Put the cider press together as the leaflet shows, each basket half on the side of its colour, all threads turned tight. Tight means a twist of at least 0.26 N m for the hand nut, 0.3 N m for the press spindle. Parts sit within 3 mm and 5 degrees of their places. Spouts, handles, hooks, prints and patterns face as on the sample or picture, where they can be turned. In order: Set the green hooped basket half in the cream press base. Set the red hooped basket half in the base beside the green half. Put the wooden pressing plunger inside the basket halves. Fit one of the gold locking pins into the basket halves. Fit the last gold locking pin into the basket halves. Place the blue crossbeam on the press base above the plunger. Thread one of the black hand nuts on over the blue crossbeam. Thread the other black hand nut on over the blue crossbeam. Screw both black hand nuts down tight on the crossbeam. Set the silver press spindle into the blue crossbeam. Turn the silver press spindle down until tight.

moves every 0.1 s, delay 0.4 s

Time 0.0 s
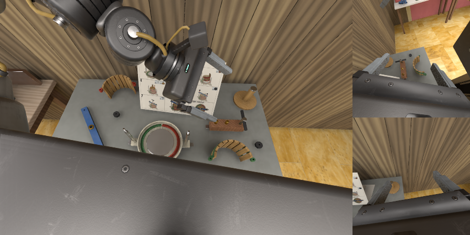C563 R637558319523548584595471490110e641495207 L527567298583555491468534412110e416514334

hold
B498500506
B493500520
R499499500 Le500493497 B488500539
Le499486494 B483499553
R496498499 L496499498e499484493 B481499558
Le500489495 B482499553
B486499542
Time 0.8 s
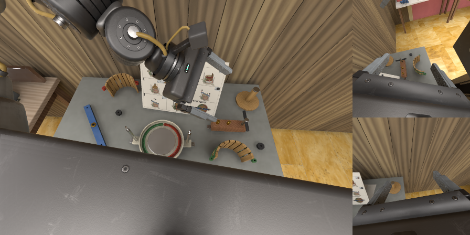C563 R637559319523548584595472490110e641495207 L527567298583555491468534412110e416514334

Le500505502 B492500526
R504502501 Le500510504
L503501503e500520509
hold
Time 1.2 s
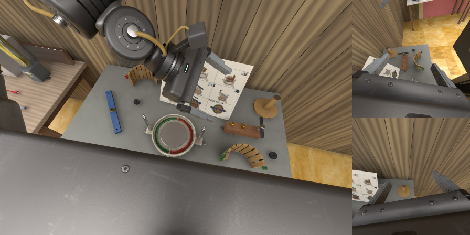C563 R637558320524548585595471490110e642495207 L527567298583555491468534412110e419509335

hold
hold
R499499498 L499499498
hold
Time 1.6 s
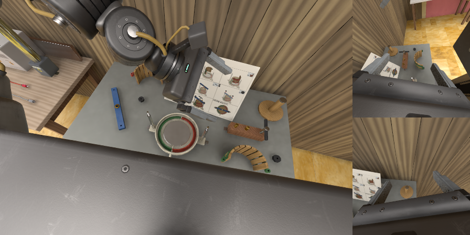C563 R637558319523548584595471490110e641495207 L527567298583555491468534412110e416512333

hold
hold
hold
hold
